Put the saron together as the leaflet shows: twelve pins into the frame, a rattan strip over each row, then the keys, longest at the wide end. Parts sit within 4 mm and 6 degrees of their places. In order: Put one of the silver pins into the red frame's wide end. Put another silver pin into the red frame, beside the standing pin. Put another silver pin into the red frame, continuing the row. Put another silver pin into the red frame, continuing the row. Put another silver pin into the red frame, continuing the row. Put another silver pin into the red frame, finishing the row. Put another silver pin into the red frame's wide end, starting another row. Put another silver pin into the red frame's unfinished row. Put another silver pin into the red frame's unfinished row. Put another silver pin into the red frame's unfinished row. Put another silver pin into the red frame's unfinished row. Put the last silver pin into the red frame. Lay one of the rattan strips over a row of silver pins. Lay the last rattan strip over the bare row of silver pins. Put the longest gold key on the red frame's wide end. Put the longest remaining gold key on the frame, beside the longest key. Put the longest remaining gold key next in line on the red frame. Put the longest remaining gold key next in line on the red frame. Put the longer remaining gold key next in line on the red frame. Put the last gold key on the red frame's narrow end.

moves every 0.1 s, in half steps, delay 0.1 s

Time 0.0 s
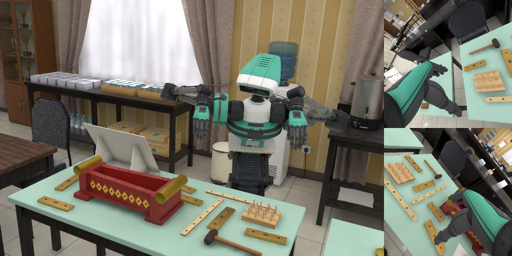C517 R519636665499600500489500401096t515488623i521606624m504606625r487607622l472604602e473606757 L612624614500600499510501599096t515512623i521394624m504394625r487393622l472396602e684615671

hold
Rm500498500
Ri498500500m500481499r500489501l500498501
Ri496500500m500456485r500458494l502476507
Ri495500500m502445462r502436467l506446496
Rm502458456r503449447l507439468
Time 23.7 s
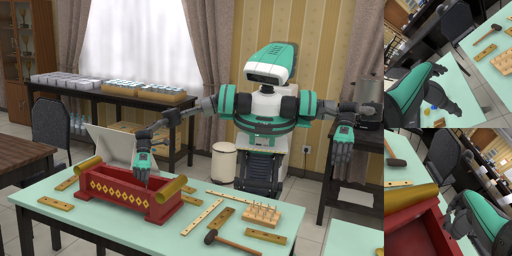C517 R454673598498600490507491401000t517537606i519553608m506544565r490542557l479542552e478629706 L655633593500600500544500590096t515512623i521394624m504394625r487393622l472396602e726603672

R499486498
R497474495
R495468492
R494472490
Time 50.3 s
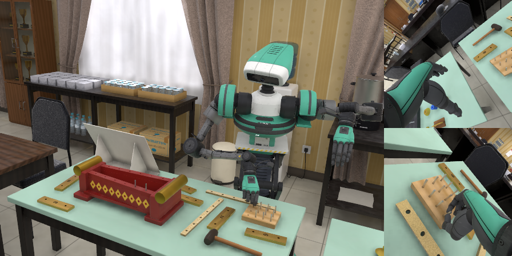C517 R577706616500600496498496400000t518537605i519554607m506544570r490540562l479540556e509666694 L655633593500600500544500590096t515512623i521394624m504394625r487393622l472396602e726603672

R500496500m500500497r500500497l500500498
R500480500
R500462500i500497499m500501497r500501498l500501498
R497446499
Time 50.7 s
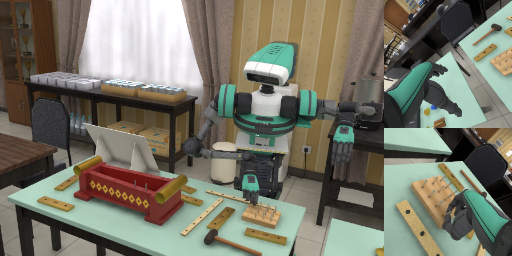C517 R577705616500600496498496400000t518537605i519554608m506544566r490540559l479540553e509666694 L655633593500600500544500590096t515512623i521394624m504394625r487393622l472396602e726603672

R491436501e488486481
R479434501i501496498r500502499
R464434499500498500500
R442432499
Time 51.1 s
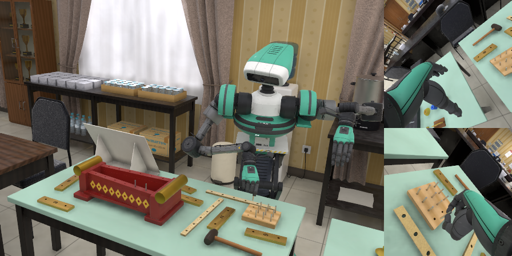C517 R575692616500600495498495400000t518537605i519554608m506545564r490541558l478541552e507663691 L655633593500600500544500590096t515512623i521394624m504394625r487393622l472396602e726603672

R425430498
R418430497
R416430498
R416428498
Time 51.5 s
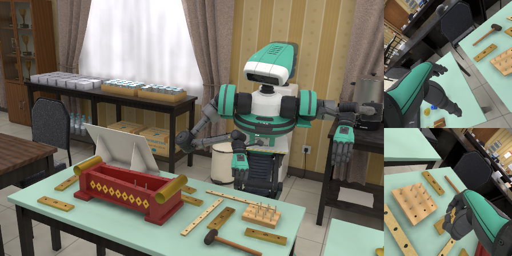C517 R561677616501600495499495400000t518537605i519553608m506545564r490542557l478541552e497656693 L655633593500600500544500590096t515512623i521394624m504394625r487393622l472396602e726603672

R417428496
R415430497501500502500e453442523
R413434498e455438530
R408442496
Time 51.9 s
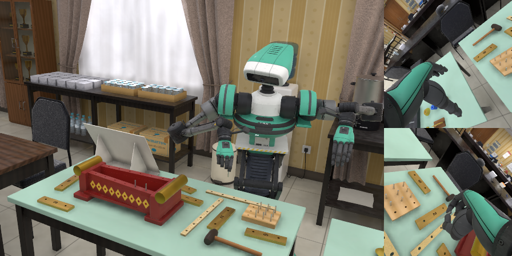C517 R543662615501600495498495400000t518537605i519553608m506545564r490542557l478541552e486645698 L655633593500600500544500590096t515512623i521394624m504394625r487393622l472396602e726603672

R402450495
R398464496
R394474496
R391486496
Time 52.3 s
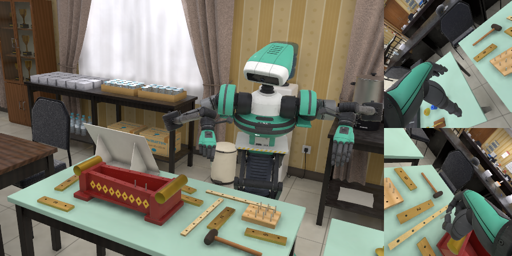C517 R522651614501600496498496400000t517537605i519553608m506545564r490542557l478541552e478632708 L655633593500600500544500590096t515512623i521394624m504394625r487393622l472396602e726603672

R389494497
R389498497
R391500496e498484527
R391504496501502502500
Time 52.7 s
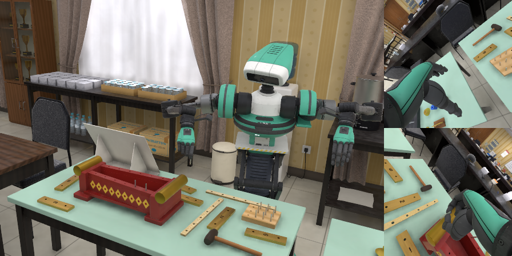C517 R499648614501600495499495400000t518537605i519553608m506545564r490542557l478541552e475619720 L655633593500600500544500590096t515512623i521394624m504394625r487393622l472396602e726603672

R389510497
R389512497
R391516495
R392520494
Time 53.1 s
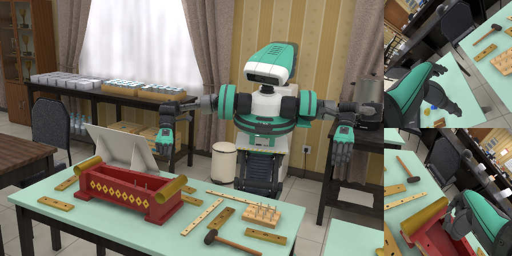C517 R475650613501600496498496400000t517537605i519553608m506545564r490542557l478541552e476621721 L655633593500600500544500590096t515512623i521394624m504394625r487393622l472396602e726603672

R392522494
R394524493
R394526493
R394526493499500503500
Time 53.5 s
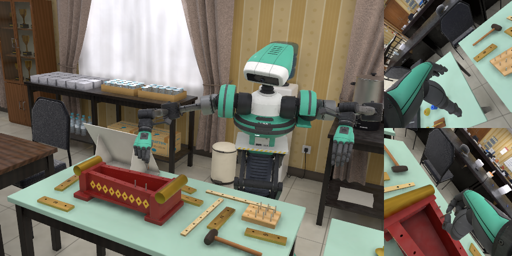C517 R452655612501600496498496400000t517537605i519553608m506545564r490542557l478541552e476623716 L655633593500600500544500590096t515512623i521394624m504394625r487393622l472396602e726603672

R400526495
R419528495
R443532496
R468536499
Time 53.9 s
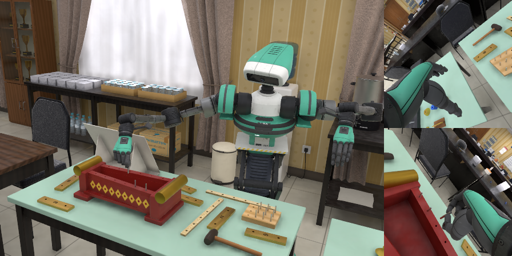C517 R431661611501600496498496400000t517537605i519553608m506545564r490542557l478541552e478628703 L655633593500600500544500590096t515512623i521394624m504394625r487393622l472396602e726603672

R486534500
R497522499
hold
R500498500
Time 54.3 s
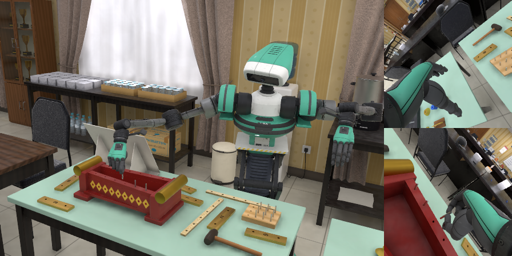C517 R427668611501600496498496400000t517537605i519553608m506545564r490542557l478541552e479630699 L655633593500600500544500590096t515512623i521394624m504394625r487393622l472396602e726603672

hold
hold
hold
R501502502
R503504505497500499500
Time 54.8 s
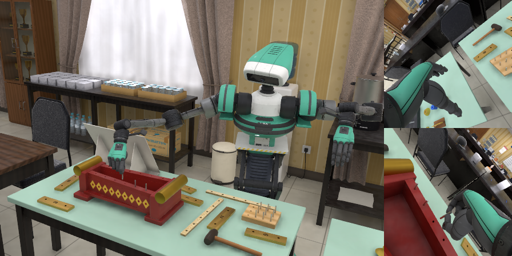C517 R427668611500600496498496400000t517537605i519553608m506545564r490542557l478541552e479630699 L655633593500600500544500590096t515512623i521394624m504394625r487393622l472396602e726603672

R504506507
R505508508497500499500
R506508506
R504508507497500499500
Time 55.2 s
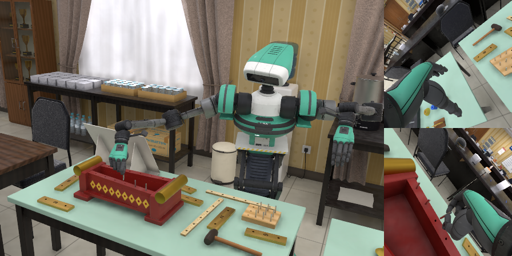C517 R428669613500600494498494400000t517537605i519553608m506545564r490542557l478541552e479631702 L655633593500600500544500590096t515512623i521394624m504394625r487393622l472396602e726603672

R504508507
R504508507497500499500
R503508505
R502508506497500499500
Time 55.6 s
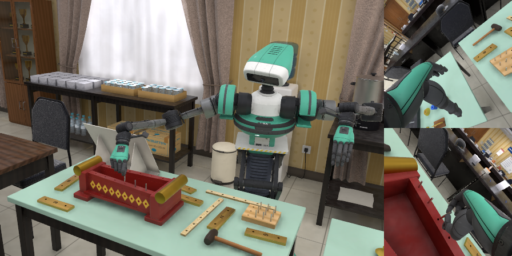C517 R429671614500600492498492400000t517537605i519553608m506545564r490542557l478541552e479632705 L655633593500600500544500590096t515512623i521394624m504394625r487393622l472396602e726603672

R502508503
R502508503
R501506502
R499506498
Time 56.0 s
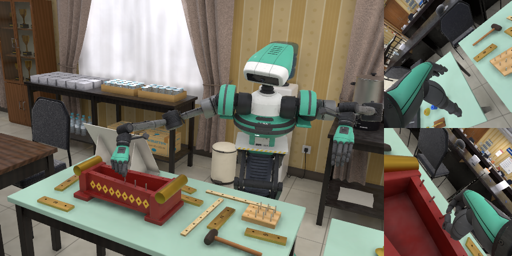C517 R429673614501600491498491400000t517537605i519553608m506545564r490542557l478541552e479632707 L655633593500600500544500590096t515512623i521394624m504394625r487393622l472396602e726603672

R498506497
R498506497
R499504498
R499504498
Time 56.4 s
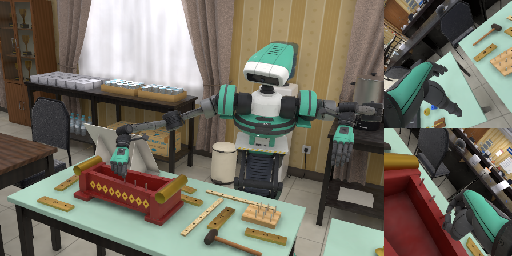C517 R429674614501600491498491400000t517537605i519553608m506545564r490542557l478541552e479633706 L655633593500600500544500590096t515512623i521394624m504394625r487393622l472396602e726603672

R499504498
R500504500
R501508502
R501510502
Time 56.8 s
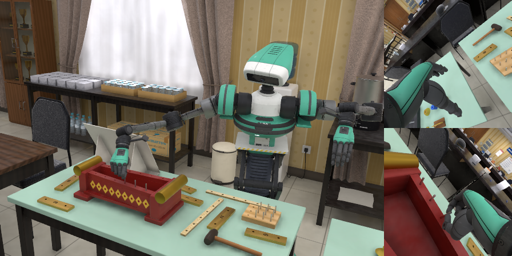C517 R428675614501600491498491400000t517536605i519553608m506545564r490542557l478541552e479633705 L655633593500600500544500590096t515512623i521394624m504394625r487393622l472396602e726603672

R500510500
R500508500
R500508500
R500508500
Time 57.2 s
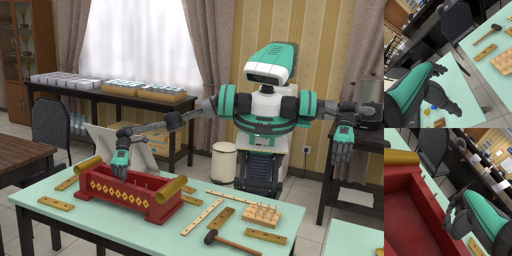C517 R429677614501600491498491400000t517536605i519553608m506545564r490542557l478541552e480634705 L655633593500600500544500590096t515512623i521394624m504394625r487393622l472396602e726603672

R500508500
hold
R501502502
hold
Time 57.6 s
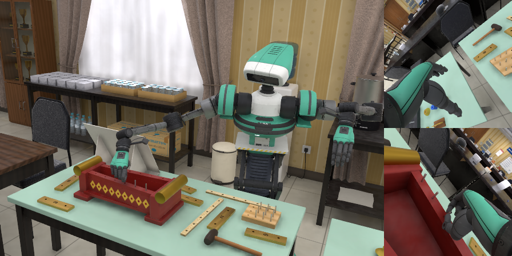C517 R429679614501600491498491400000t517537605i519553608m506545564r490542557l478541552e480635705 L655633593500600500544500590096t515512623i521394624m504394625r487393622l472396602e726603672

hold
R500500500
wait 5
Rt501502499i500498499
R500500500500498500500t499500500i500499500
Rt500499500i500501500
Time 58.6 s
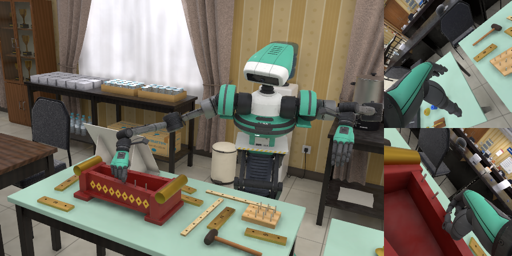C517 R429679614501600491498491400000t518536605i519553608m506545564r490542557l478541552e480635705 L655633593500600500544500590096t515512623i521394624m504394625r487393622l472396602e726603672

R500496500500500500500t500498500i500502500
R500482500t500498500i500503500
R504464500t500497500i500503499
R525456498t500495501i499507500m500499504r500499502l500499502
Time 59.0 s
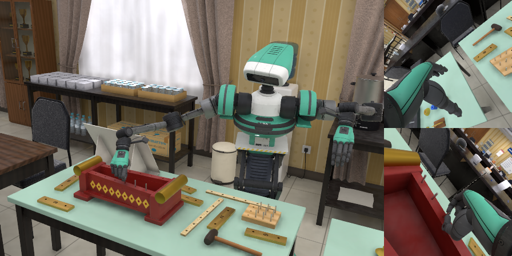C517 R429676614501600491499491400001t517534605i519556608m506545564r490542557l478541552e480634705 L655633593500600500544500590096t515512623i521394624m504394625r487393622l472396602e726603672

R552462496t500497501m500499507r500499504l500499504
R580478492t500499501m500499507l500499503
R601492488m500500505l501498503
R612500486501498497500r500500502l501499503
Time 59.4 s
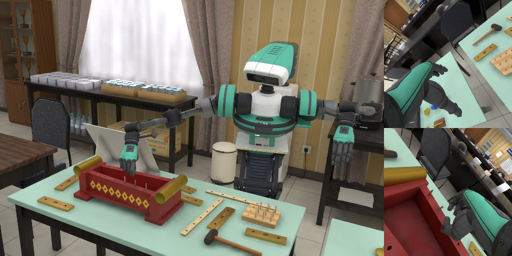C517 R441670612500600491499491400007t517531607i518562608m506543571r490541561l478540555e478632712 L655633593500600500544500590096t515512623i521394624m504394625r487393622l472396602e726603672

R612500486m500500502
R610498487502498499500m500500502r500500502
R612498486502498499500r500500502l500500502
R612498486
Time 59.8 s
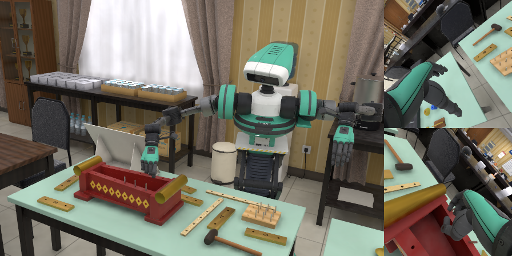C517 R465670609500600492500492400007t517531607i518562608m506543574r490541563l479539558e478630719 L655633593500600500544500590096t515512623i521394624m504394625r487393622l472396602e726603672

R610500487502498499500r500500502
R610500487
R612502486500498500500r500499501
R609508486
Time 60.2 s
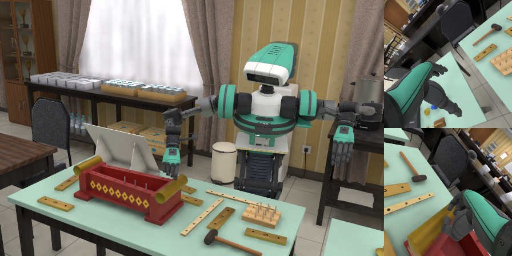C517 R489670606500600493500493400007t517531607i518562608m506543574r490541565l479539560e478633717 L655633593500600500544500590096t515512623i521394624m504394625r487393622l472396602e726603672

R609512486499496498500
R609516486
R607520487502498499500
R607526487
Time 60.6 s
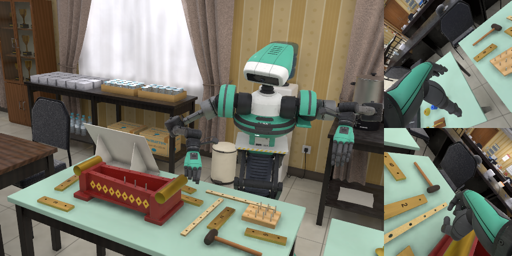C517 R512673603501600493502493400007t517531607i518562608m506543574r490540566l479539560e483642710 L655633593500600500544500590096t515512623i521394624m504394625r487393622l472396602e726603672

R607528487
R606530488500498500500
R605530486
R605530486500498500500
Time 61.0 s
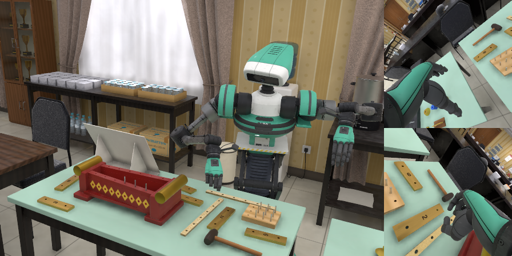C517 R535680600501600494503494400007t517531607i518562608m506543574r490540566l479539560e492653700 L655633593500600500544500590096t515512623i521394624m504394625r487393622l472396602e726603672

R606530488
R606528488500498500500
R606528488
R599528488500498500500
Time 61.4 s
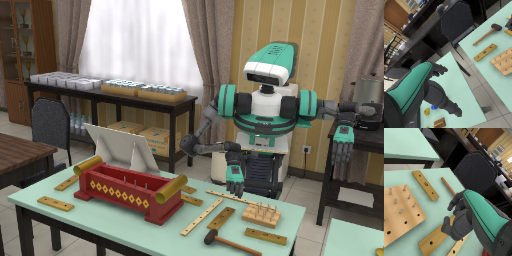C517 R558687597501600495504495400007t517531607i518562608m506543574r490540566l479539560e505661690 L655633593500600500544500590096t515512623i521394624m504394625r487393622l472396602e726603672

R588530490
R558532492e535510480
R528532496500500500500
R509520499
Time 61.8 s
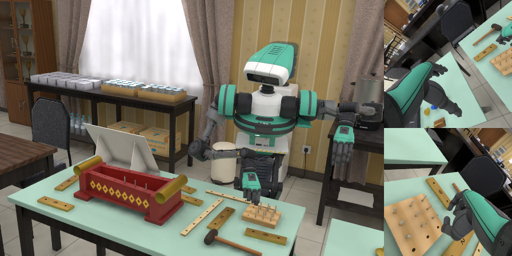C517 R574693594500600495505495400007t517531607i518562608m506543574r490540566l479539560e516666683 L655633593500600500544500590096t515512623i521394624m504394625r487393622l472396602e726603672

hold
hold
hold
R503514501
R506530498
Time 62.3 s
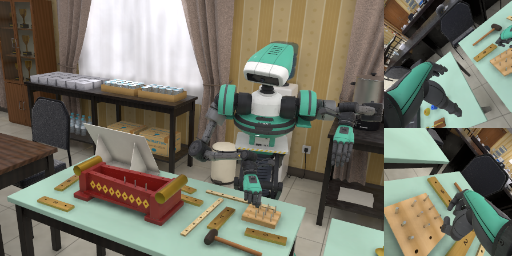C517 R574695595500600495505495400007t517531607i518562608m506543574r490540566l479539560e517666683 L655633593500600500544500590096t515512623i521394624m504394625r487393622l472396602e726603672

R507538500
R504536500
R503532501
R501528502
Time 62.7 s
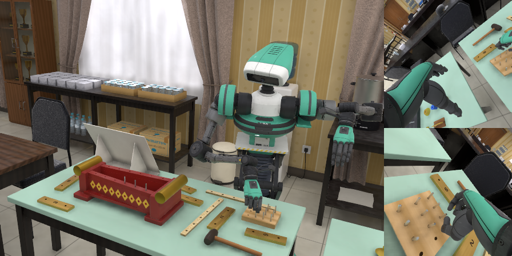C517 R575702594500600495505495400007t517531607i518562608m506543574r490540566l479539560e518668685 L655633593500600500544500590096t515512623i521394624m504394625r487393622l472396602e726603672

R498516501
hold
R500500500
R500500500502500499500t500503500i500497500
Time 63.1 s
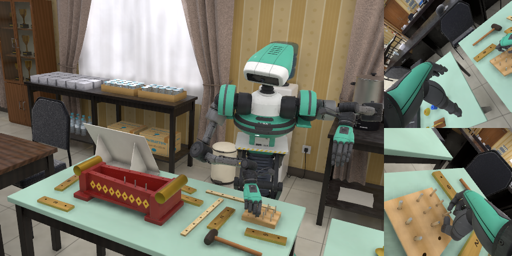C517 R575706595500600495505495400007t517531607i518562608m506543574r490540566l479539560e519668686 L655633593500600500544500590096t515512623i521394624m504394625r487393622l472396602e726603672

Rt500505500i500495500
Ri500495500
Ri500495500
Ri501495500
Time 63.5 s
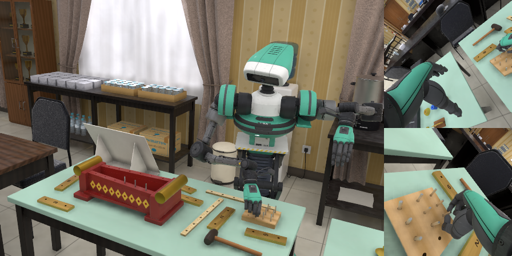C517 R575706595501600496505496400000t517535607i518558608m506543574r490540566l479539560e519668686 L655633593500600500544500590096t515512623i521394624m504394625r487393622l472396602e726603672

Rt501501500i501495500
Rt501502500i501495500
Rt500499499i500499499
Rt500502498i500497498m500500498r500500499l500501499
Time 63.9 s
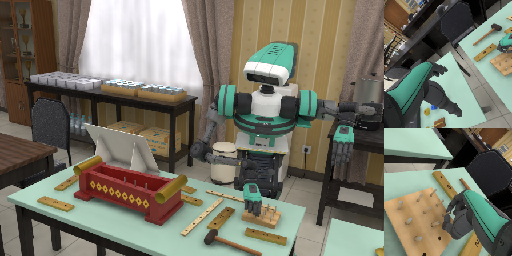C517 R575706595501600496505496400000t518536607i519554609m506543574r490540566l479539560e519668686 L655633593500600500544500590096t515512623i521394624m504394625r487393622l472396602e726603672

Rm500500497r500500497l501500497
Rt500504498i500497498m500500497
Rm500500497r500500497l501500497
Ri501497498m500500497r500500497l500500497
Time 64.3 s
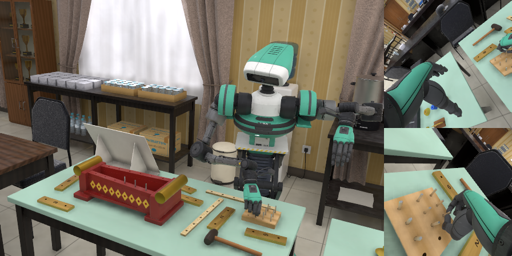C517 R575706595501600496505496400000t517536606i519553608m506544571r490540563l479539557e519668686 L655633593500600500544500590096t515512623i521394624m504394625r487393622l472396602e726603672

Rm500500497
Rm500500497r500500497l500501498
R500496500m500500497r499501498
R500482500m500500497l500501499
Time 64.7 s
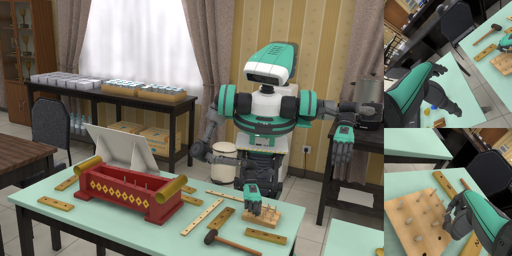C517 R575706595501600496505496400000t517536606i519553608m506544567r491540560l479540554e519668686 L655633593500600500544500590096t515512623i521394624m504394625r487393622l472396602e726603672

R500464500
R498448501m500501498r500501499l500501499
R492438503
R477438505500502500500
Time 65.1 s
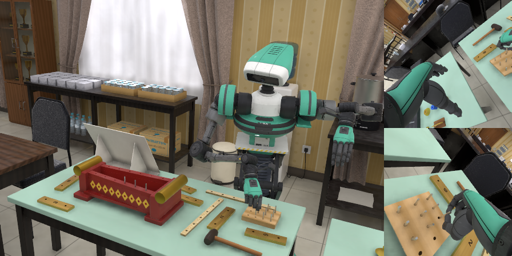C517 R575698595501600496505496400000t517536606i519553608m506544564r490541558l478541553e518667684 L655633593500600500544500590096t515512623i521394624m504394625r487393622l472396602e726603672

R458444508
R434452511500502500500
R414458514500504500500e441474526
R404460516500506500500
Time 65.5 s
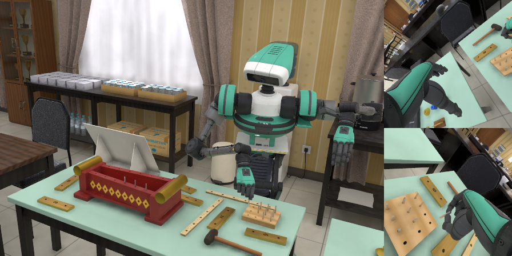C517 R564687596501600495503495400000t517536606i520553608m506545564r490542558l478541553e512665685 L655633593500600500544500590096t515512623i521394624m504394625r487393622l472396602e726603672

R404460516
R404460516501504502500
R404460516501506502500
R404460516
